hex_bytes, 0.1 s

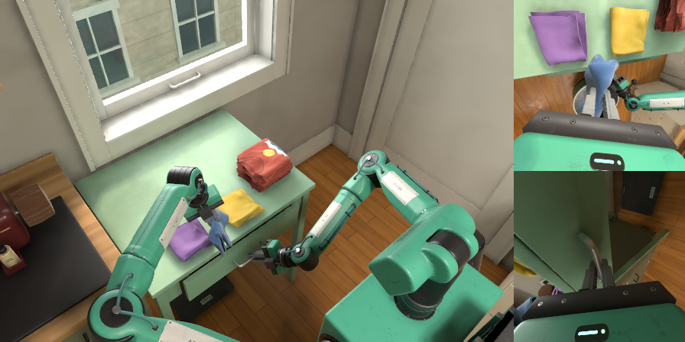R -6 1240 727, -80 52 30, 37 82 -44, 10. L -122 972 693, 26 96 11, 88 -28 39, 14. Base. Camera 1912, 0 74 67, 100 -1 0

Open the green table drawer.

7CF850797800800800FF8800800800800800800EE7800800800
